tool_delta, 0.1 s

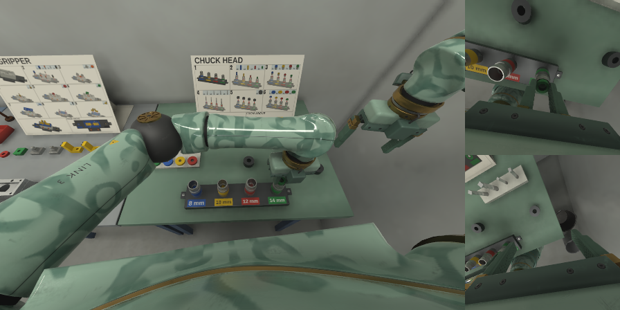R 341 326 244, 1 100 0, 99 -1 -16, 110. L 149 433 194, 0 100 0, 100 0 7, 25. Base. Camera 542, 0 84 55, 100 0 0

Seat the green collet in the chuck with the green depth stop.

R500500500 L499500501500500500511 B500500500
